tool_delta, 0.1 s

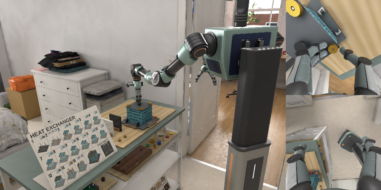R 492 533 1763, 1 100 -1, 79 -1 -61, 126, tips 0 -80 143, 12 78 144, -12 79 144. L -56 600 1599, 0 100 -1, -19 1 98, 32, tips 0 25 145, 12 -24 147, -12 -24 146. Base. Camera 759, -1 33 94, 100 3 0

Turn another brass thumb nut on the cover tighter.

R500500500t500501500i500500500m500500500 L500500508500500498499t500500500i500501499m500500500 B500500500
